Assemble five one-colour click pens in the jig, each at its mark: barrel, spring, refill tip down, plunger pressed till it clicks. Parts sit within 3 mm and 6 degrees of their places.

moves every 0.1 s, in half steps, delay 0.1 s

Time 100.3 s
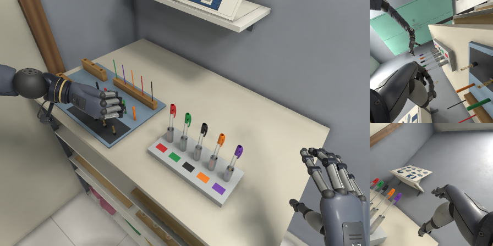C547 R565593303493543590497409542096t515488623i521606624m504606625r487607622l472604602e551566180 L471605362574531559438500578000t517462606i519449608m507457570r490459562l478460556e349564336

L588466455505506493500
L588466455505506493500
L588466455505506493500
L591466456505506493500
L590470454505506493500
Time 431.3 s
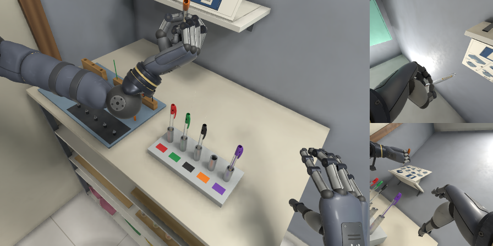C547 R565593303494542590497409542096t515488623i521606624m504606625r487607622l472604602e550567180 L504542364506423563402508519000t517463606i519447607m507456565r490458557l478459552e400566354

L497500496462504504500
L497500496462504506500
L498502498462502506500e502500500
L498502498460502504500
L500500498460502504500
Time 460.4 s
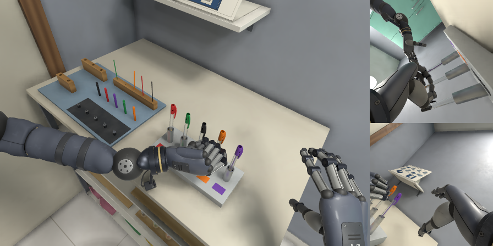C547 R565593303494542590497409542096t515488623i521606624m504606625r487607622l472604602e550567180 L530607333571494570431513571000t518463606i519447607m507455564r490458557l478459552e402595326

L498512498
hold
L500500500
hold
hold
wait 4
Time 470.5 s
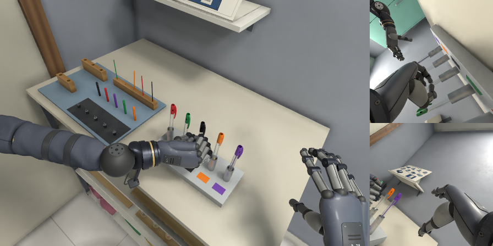C547 R565593303494542590497409542096t515488623i521606624m504606625r487607622l472604602e550567180 L521612341555511583417500555000t518463605i519446607m507457567r490460559l479460554e396594327

L498458500i501503499l500499499
L500452500m500499499r500499499e505478532
L500456500t500497499e507478531
L500464500i500504498r500499499
L500480500
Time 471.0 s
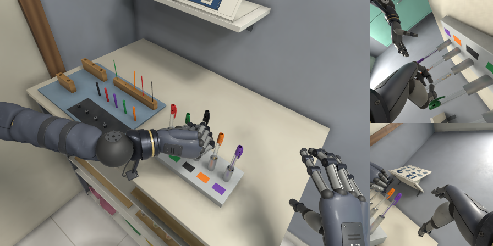C547 R565593303494542590497409542096t515488623i521606624m504606625r487607622l472604602e550567180 L521601341555510583417500555000t518463606i520446608m507455564r490458558l479459552e397590333

hold
hold
L500484500
L500466500
L500440500
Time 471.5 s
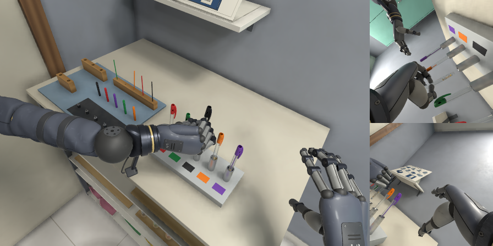C547 R565593303494542590497409542096t515488623i521606624m504606625r487607622l472604602e550567180 L521598341555511583417500555000t517464606i519446608m507455564r490458557l479459552e397589335

L498422502
L492412511500498500500
L483414521496494501500
L481440523490486499500
L485470520482476499500e520498501
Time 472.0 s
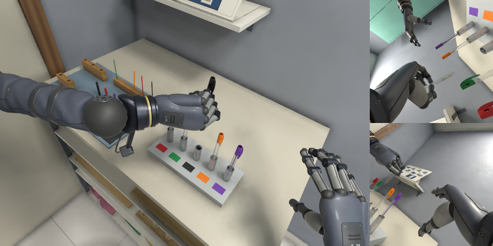C547 R565593303494542590497409542096t515488623i521606624m504606625r487607622l472604602e550567180 L519578344554512584416501554000t517464606i519446608m507455564r490458557l479459552e399580344

L485488522478470499500e525510490
L482490527478468499500e522512487
L476494532478468499500e518512487
L475494534479468497500e519510489
L473496536480468499500
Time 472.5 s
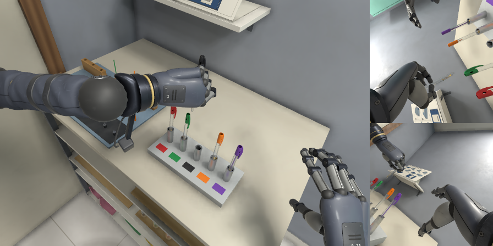C547 R565593303494542590497409542096t515488623i521606624m504606625r487607622l472604602e550567180 L513574351531528591405509530000t517464606i519446608m507455564r490458557l479459552e404581343

L473494536478468499500
L475494536478468499500
L475496536478468499500
L473494538478468499500
L473494538478468499500
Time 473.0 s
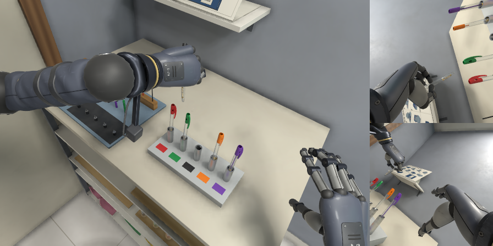C547 R565593303494542590497409542096t515488623i521606624m504606625r487607622l472604602e550567180 L504573362502548588401513495000t517463606i519446608m507455564r490458557l479459552e410583340

L473494538480468499500
L473496538480470499500
L474496540478470499500
L472496543478468499500
L470498543478468499500
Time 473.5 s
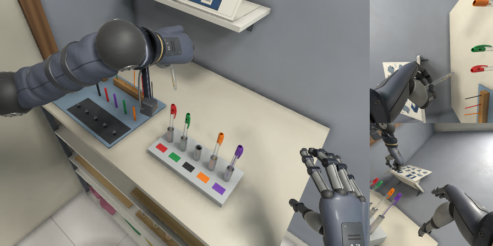C547 R565593303494542590497409542096t515488623i521606624m504606625r487607622l472604602e550567180 L497573371482564575406511468000t517463606i519446608m507455564r490458557l479459552e415582340

L470500543480470499500
L470502545480470499500
L468504545479468497500
L466504545485468492500e501488508
L468504543490470487500
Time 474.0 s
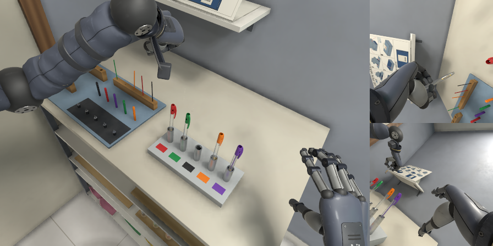C547 R565593303494542590497409542096t515488623i521606624m504606625r487607622l472604602e550567180 L487574383463578550421502438000t517463606i519446608m507455564r490458557l479459552e420579341

L466506541496470484500
L466510541497470482500
L464510542499470480500
L464512544499470480500
L464514544499470480500
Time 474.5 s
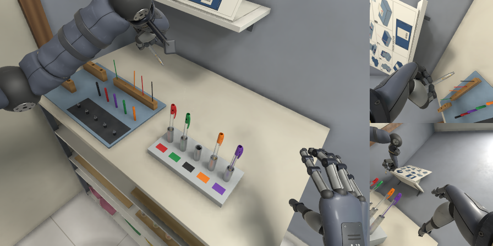C547 R565593303494542590497409542096t515488623i521606624m504606625r487607622l472604602e550567180 L479576393464585537440509420000t517463606i519446608m507455564r490458557l479459552e417580341

L462516546497470482500
L460518546497470482500
L462516546499470482500
L462514546499468480500
L460516546499470480500
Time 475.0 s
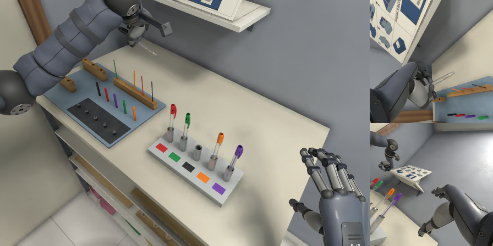C547 R565593303494542590497409542096t515488623i521606624m504606625r487607622l472604602e550567180 L470581405471592526467516407000t517463606i519446608m507455564r490458557l479459552e414582340

L460516546499470482500
L460516544497470482500
L462516544497470482500
L462516544499470482500
L462516544499470482500
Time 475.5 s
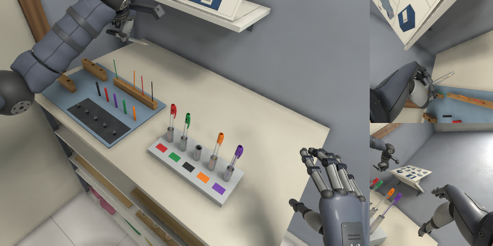C547 R565593303494542590497409542096t515488623i521606624m504606625r487607622l472604602e550567180 L460585417482597517497516401000t517463606i519447608m507455564r490458557l479459552e413582340

L460516544499470480500t501497499e496492511
L460516544499470480500
L460516544499470482500
L462516544497470482500
L464516542497472482500
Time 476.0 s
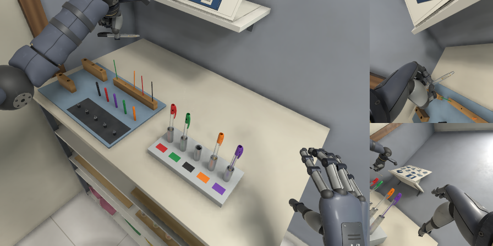C547 R565593303494542590497409542096t515488623i521606624m504606625r487607622l472604602e550567180 L450590429495599512528513405000t518463606i519447608m507455564r490458557l479459552e413580343

L467516537499472482500
L470516533499470482500
L476516526497470482500
L479520521498474484500
L476548526501482490500
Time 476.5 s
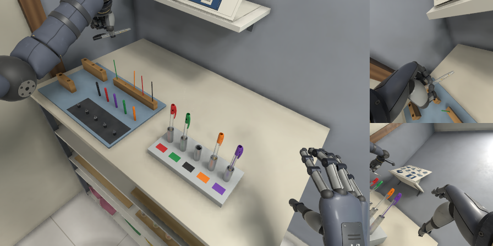C547 R565593303494542590497409542096t515488623i521606624m504606625r487607622l472604602e550567180 L442594438510599510554503416000t518463606i519447608m507455564r490458557l479459552e414576345

L474576530501492494500
L481590521500498498500
L491586509
L498568500
L502544498
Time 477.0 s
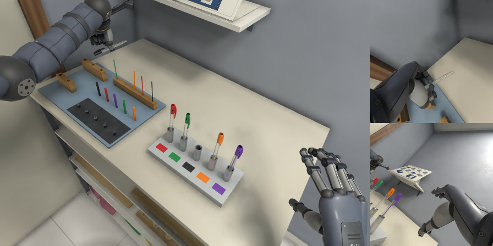C547 R565593303494542590497409542096t515488623i521606624m504606625r487607622l472604602e550567180 L437613444514598510561499421000t518463606i519447608m507455564r490458557l479459552e413577345

L502520498
L500506500
hold
hold
L500500500497496505500
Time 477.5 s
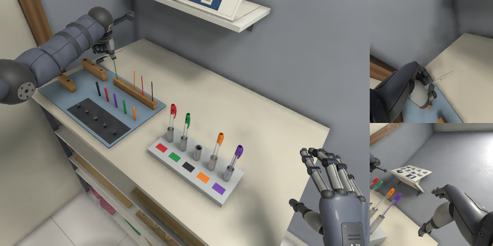C547 R565593303494542590497409542096t515488623i521606624m504606625r487607622l472604602e550567180 L437619444514598510561500420000t518463606i519447607m507455564r490458557l479459552e413578344

L500502498495492507500
L502506498502494498500
L497510496510498486500
L493502495520500473500
L487488492531500461500
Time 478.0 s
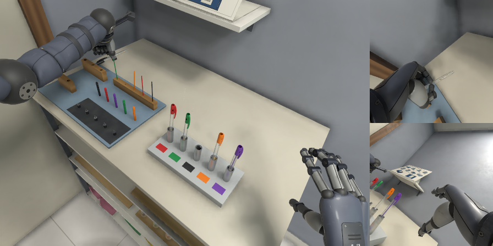C547 R565593303494542590497409542096t515488623i521606624m504606625r487607622l472604602e550567180 L437620443518597514564499423000t518463606i519447607m507455564r490458557l479459552e412581341

L482478487541500447500
L479474483548500438500e433570417
L475474479551500434500e437562412
L470478478551502432500
L468486476551502434500
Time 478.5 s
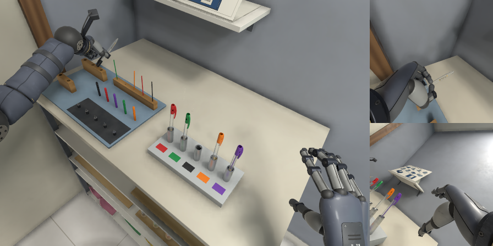C547 R565593303494542590497409542096t515488623i521606624m504606625r487607622l472604602e550567180 L434613441561563547562497422000t518463606i519447607m507455564r490458557l479459552e396598320

L468492476549500436500
L470500478541498447500
L478504485531498461500
L489504492517500477500
hold
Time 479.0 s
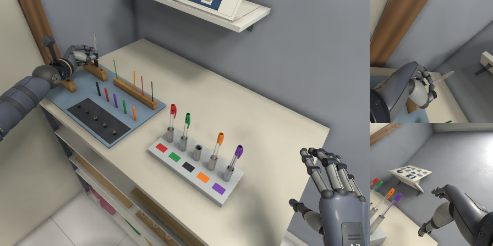C547 R565593303494542590497409542096t515488623i521606624m504606625r487607622l472604602e550567180 L428609436579512560561497421000t518463606i519447607m507455564r490458557l479459552e387602310

hold
hold
hold
L498498498502500498500
L495496497505500493500
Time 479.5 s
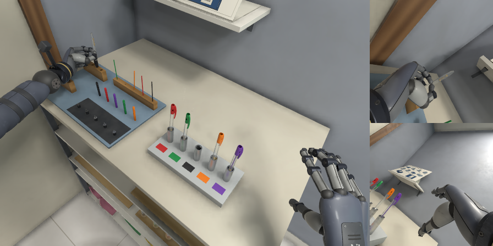C547 R565593303494542590497409542096t515488623i521606624m504606625r487607622l472604602e550567180 L427609436579508560561497421000t518463606i519447607m507455564r490458557l479459552e385601310

L491492495508500489500
L489490494512500486500
L491490493510500486500
L495494495507500491500
L497496496503500495500
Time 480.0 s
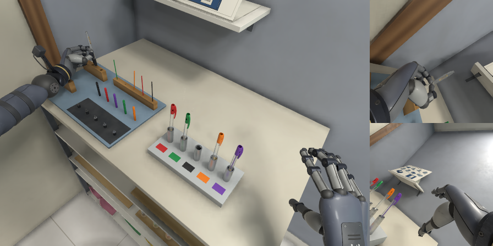C547 R565593303494542590497409542096t515488623i521606624m504606625r487607622l472604602e550567180 L425607435579496561560497420000t518463606i519447607m507455564r490458557l479459552e382601310

L498498498502500498500
hold
hold
L502518502t500496498
L504532501
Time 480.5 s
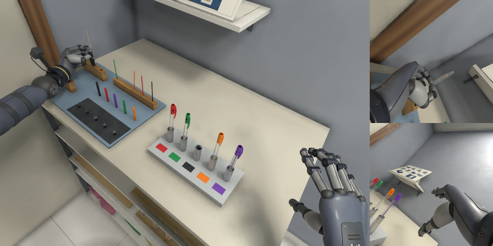C547 R565593303494542590497409542096t515488623i521606624m504606625r487607622l472604602e550567180 L425606434579493560560497420000t518463606i519448606m507455564r490458557l479459552e382601310

L502520502
L500500500
Li500502500
hold
L498498500
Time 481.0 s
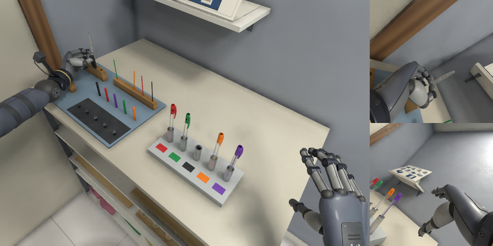C547 R565593303494542590497409542096t515488623i521606624m504606625r487607622l472604602e550567180 L425610434579493560560497420000t517463606i519449606m507455564r490458557l479459552e382601311

hold
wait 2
L503500506
L506500511
L506502513
L506504513
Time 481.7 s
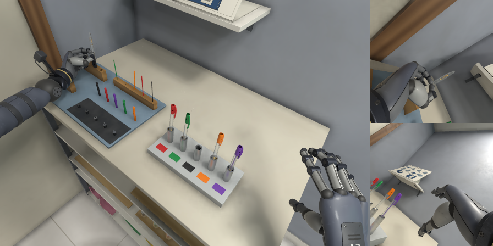C547 R565593303494542590497409542096t515488623i521606624m504606625r487607622l472604602e550567180 L426610435579493561560497420000t517463607i519449606m507455564r490458557l479459552e382600312

L505506507
L502506502
L499506496
L499508492
L497508490
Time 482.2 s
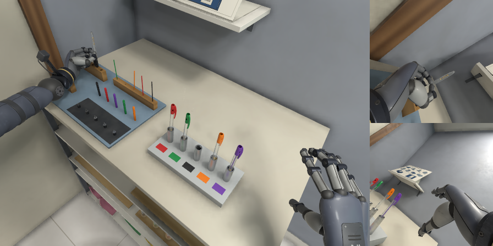C547 R565593303494542590497409542096t515488623i521606624m504606625r487607622l472604602e550567180 L426610437579492560560497420000t517463607i519449606m507455564r490458557l479459552e383600314

L497508490
L497508490
L497506490
L497500494
L500496498
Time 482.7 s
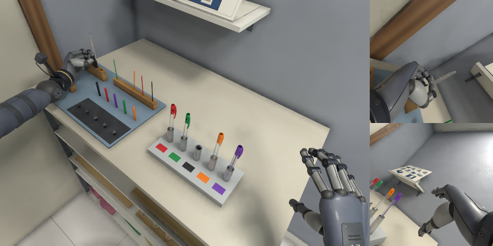C547 R565593303494542590497409542096t515488623i521606624m504606625r487607622l472604602e550567180 L426611435579492560560497420000t518462606i519449607m507455564r490458557l479459552e382600312

L500494500
Li500503499
hold
hold
L502500502497500505500t500497499
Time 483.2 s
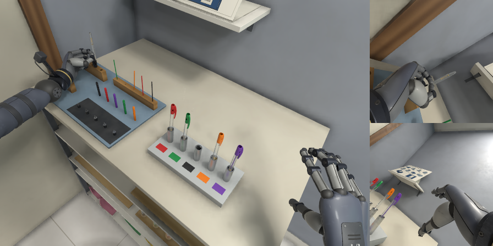C547 R565593303494542590497409542096t515488623i521606624m504606625r487607622l472604602e550567180 L426610434579493560560497420000t518461605i519450607m507455564r490458557l479459552e382601311

L505500503493500509500
L509498507490500516500
L513498508485502522500
L516496510482502527500
L516496512480500529500
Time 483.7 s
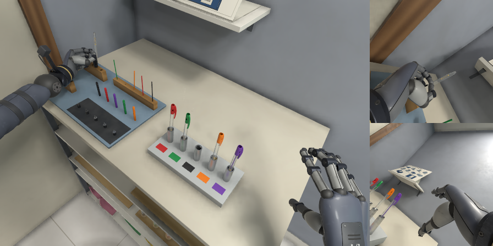C547 R565593303494542590497409542096t515488623i521606624m504606625r487607622l472604602e550567180 L428610436580509560560498420000t517461605i519450607m507455564r490458557l479459552e386601311

L516498512478500531500e536500511
L516498514476500532500e531496520
L514500512476500530500e528494524
L512502510478500530500e526492526
L511504508478500530500e522488529
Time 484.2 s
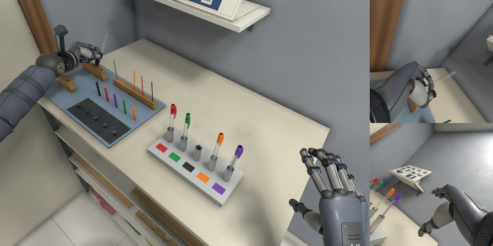C547 R565593303494542590497409542096t515488623i521606624m504606625r487607622l472604602e550567180 L431611439574539555561498420000t517461605i519450607m507455564r490458557l479459552e393601314

L513506508478500530500e519484534
L511506508476500532500
L511506508476500532500
L512506510476500530500
L512508510476500530500
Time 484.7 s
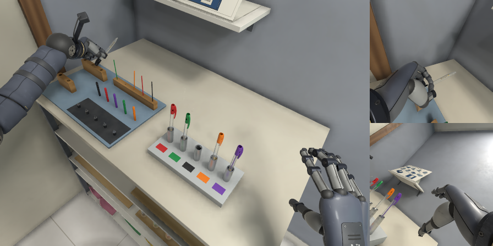C547 R565593303494542590497409542096t515488623i521606624m504606625r487607622l472604602e550567180 L434614441556571542561499421000t517461605i519450607m507455564r490458557l479459552e400595325

L511506508478500530500
L511504506478500531500
L509504505478500531500
L507504505478500530500
L507504505478500528500
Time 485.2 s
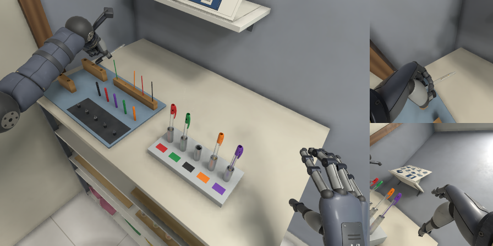C547 R565593303494542590497409542096t515488623i521606624m504606625r487607622l472604602e550567180 L436616442535589528561500421000t517461605i519450607m507455564r490458557l479459552e406589334

L505502505481500523500
L503502504487500518500
L502502502492500511500
L502500500495500507500
hold
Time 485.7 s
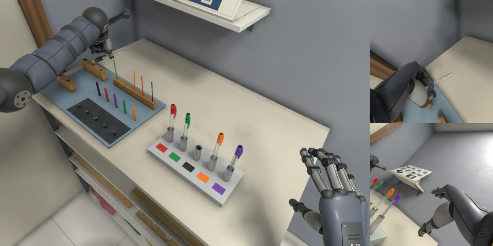C547 R565593303494542590497409542096t515488623i521606624m504606625r487607622l472604602e550567180 L436617443517598514561500421000t517461605i519450607m507455564r490458557l479459552e412581342

hold
hold
L505488495
L512472486502502498500
L519448477
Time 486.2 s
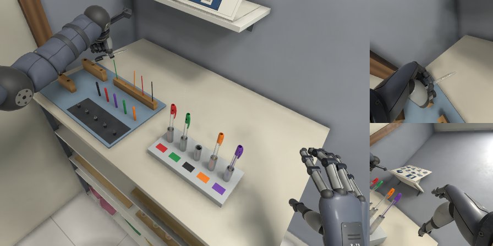C547 R565593303494542590497409542096t515488623i521606624m504606625r487607622l472604602e550567180 L437616442516598513561500421000t517461605i519450607m507455564r490458557l479459552e412580342

L526430468501502496500
L533414461503502495500
L538412456502504498500
L538424454502508502500e510500499
L538442456501514506500
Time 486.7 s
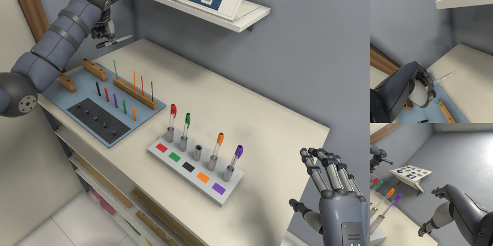C547 R565593303494542590497409542096t515488623i521606624m504606625r487607622l472604602e550567180 L445596432519597515559501419000t517461605i519450607m507455564r490458557l479459552e415582339

L533464463502522514500
L530476469503528520500
L528484470501532522500
L532484467501532522500
L533482465503532522500
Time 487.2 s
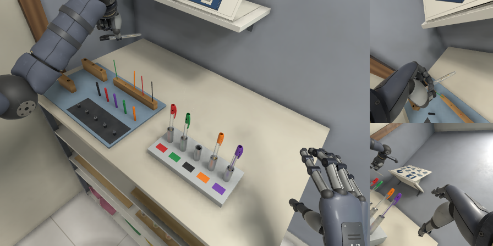C547 R565593303494542590497409542096t515488623i521606624m504606625r487607622l472604602e550567180 L453587422507599514538510408000t517461605i519450607m507455564r490458557l479459552e415583339

L533482463503530522500
L533484463501530520500
L533484463501532520500
L533484463503532522500
L533484463503530522500
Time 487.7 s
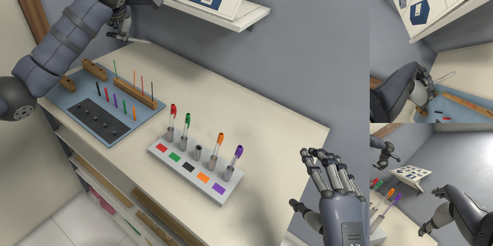C547 R565593303494542590497409542096t515488623i521606624m504606625r487607622l472604602e550567180 L462583412492598517507517402000t517461605i519450607m507455564r490458557l479459552e415584338

L535484463503530522500
L535482463503532522500
L533484463501532522500
L531484463501530522500
L533484461503530520500e503490510
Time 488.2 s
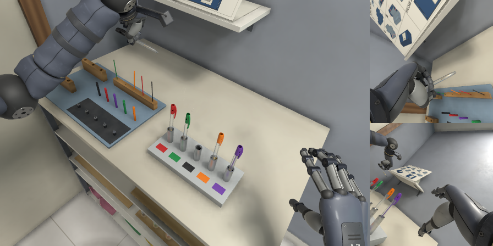C547 R565593303494542590497409542096t515488623i521606624m504606625r487607622l472604602e550567180 L470578402477594524475518405000t517461605i519450607m507455564r490458557l479459552e415583339

L533484461503530520500
L533484463501532522500
L533486461501532522500
L531488461503530522500
L531488463503530522500
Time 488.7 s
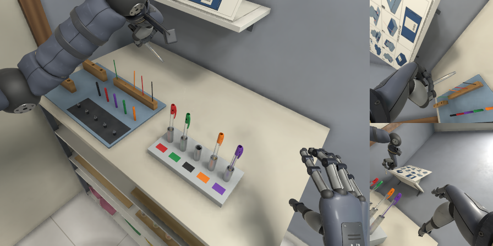C547 R565593303494542590497409542096t515488623i521606624m504606625r487607622l472604602e550567180 L479574392467588535446513417000t517461605i519450607m507455564r490458557l479459552e417580341

L531490463501532522500
L531492463501532520500
L529492463505530518500
L529494461508530515500
L528494459514530510500
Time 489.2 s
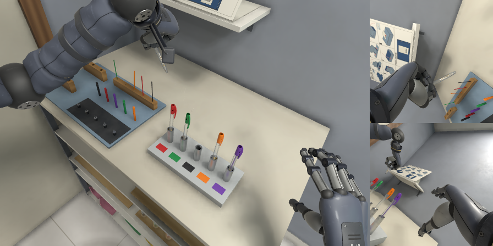C547 R565593303494542590497409542096t515488623i521606624m504606625r487607622l472604602e550567180 L487571382464578550421503438000t517461605i519450607m507455564r490458557l479459552e420578342

L526496460519528503500
L527498462520528501500
L527500462520528501500
L527500462520528501500
L525500462520530501500
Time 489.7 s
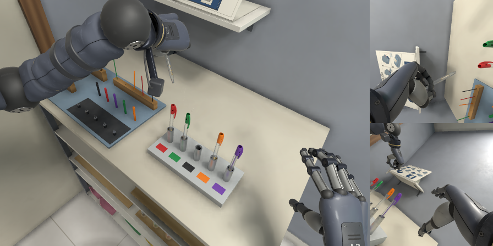C547 R565593303494542590497409542096t515488623i521606624m504606625r487607622l472604602e550567180 L495570373476568570409509460000t517461605i519450607m507455564r490458557l479459552e418580341

L525502464520530501500
L523504464520528499500
L523504464520528499500
L523504466520528501500
L523504466520528501500e479496507
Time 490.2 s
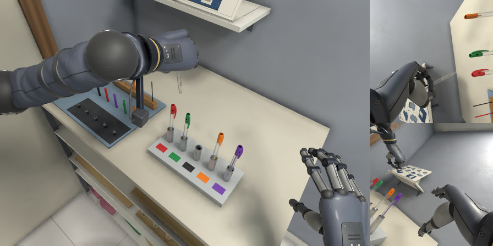C547 R565593303494542590497409542096t515488623i521606624m504606625r487607622l472604602e550567180 L502570364497552585402514488000t517461605i519450607m507455564r490458557l479459552e412582340

L523504466518528501500
L524504468520528501500
L524504468520530501500
L523504466520530501500
L523504466520528501500
